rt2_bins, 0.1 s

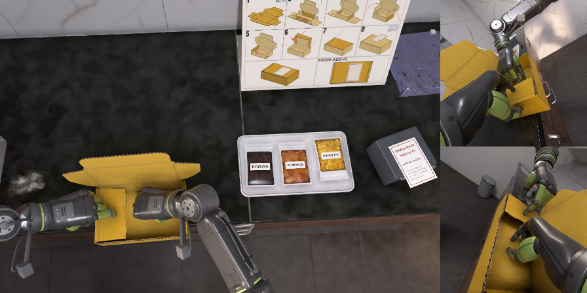R 542 5 870, 1 15 -99, 1 99 15, 6, tips 16 32 124, 15 62 125, 6 43 74, -10 40 66, -21 39 59. L 521 109 915, 13 -29 -95, -35 88 -32, 25, tips 16 -18 125, 15 -73 125, 6 -44 69, -10 -40 61, -21 -40 55. Base. Camera 404 -177 1842, 33 2 -94, 9 -100 1

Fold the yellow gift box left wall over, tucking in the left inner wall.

0 128 128 128 128 128 128 222 128 128 128 128 128 128 128 128 128 128 128 128 128 128 128 128 128 127 135 130 120 192 128 129 128 128 128 128 128 128 128 128 128 128 128 128 128 128 128 128
